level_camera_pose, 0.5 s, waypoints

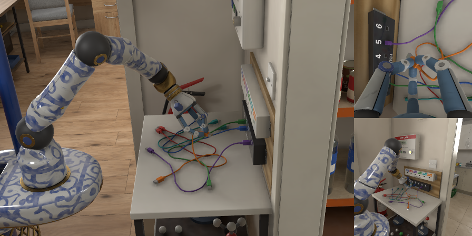R 44 787 1349, 59 72 -36, -63 69 36, 7, tips 0 -6 145, 12 6 146, -13 7 146. Base. Camera 1763, -3 48 88, 100 6 0
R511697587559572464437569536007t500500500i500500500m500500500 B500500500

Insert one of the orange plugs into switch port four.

R529699590571570494430571505000t499500500i486498493m514497493
